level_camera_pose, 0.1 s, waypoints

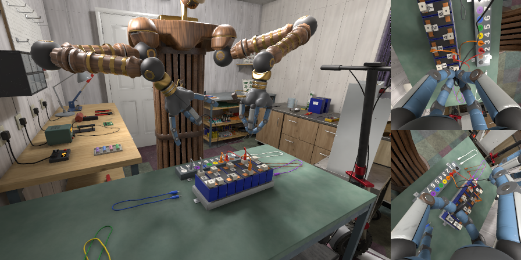R 8 237 777, 55 77 31, 47 1 -88, 6, tips 0 -12 162, 116 0 177, 0 13 162, -116 0 177. L 253 272 804, -7 100 -1, -89 -6 46, 6, tips 0 10 179, 13 -2 179, -1 -15 181, -13 1 180. Base. Camera 529, 0 33 94, 100 -1 0
R502559444555577531547501412006t500500500i500500500m500500500r500500500 L563568451493600499411494546006t500500500i500500500m500500500r500500500 B500500500

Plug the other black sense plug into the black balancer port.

R519557454562571534547501412000t500510492m500485488 L573582454500600499405500532000t500481488i472502480m501533478r528499480
